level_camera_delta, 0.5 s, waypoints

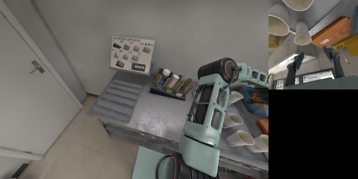R 790 494 169, 50 69 -51, 71 0 70, 82. Base. Head 17 47. Camera 1571, 0 73 68, 100 0 0

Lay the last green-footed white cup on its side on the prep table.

R501514498500500500461 B500500500
